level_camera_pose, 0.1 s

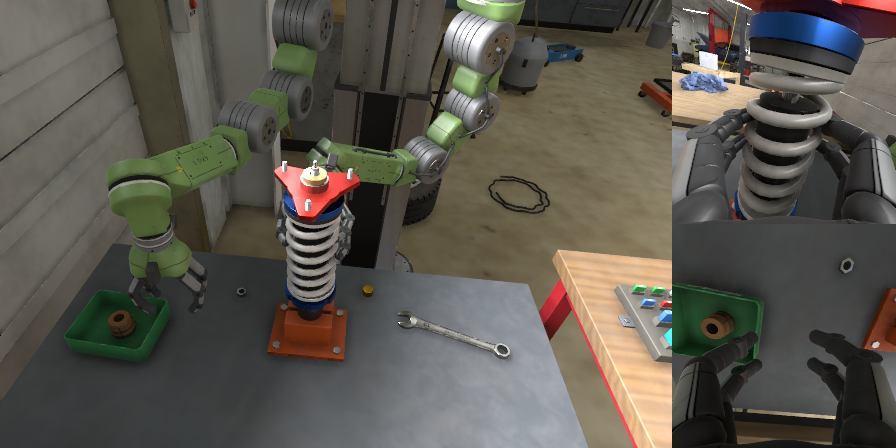R -259 616 479, 0 100 0, 100 0 8, 57, tips 19 -36 146, 18 36 146, -18 36 147, -18 -35 146. L -10 463 498, -9 -1 -100, -98 -18 9, 56, tips 17 37 145, 18 -35 146, -18 -51 147, -18 39 145. Base. Camera 726, 4 65 76, 100 -6 0
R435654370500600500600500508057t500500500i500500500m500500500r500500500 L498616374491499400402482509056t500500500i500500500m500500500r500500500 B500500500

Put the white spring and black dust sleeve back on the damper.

L498615375491498400402481509041t501468490i500552474m500564478r500443474
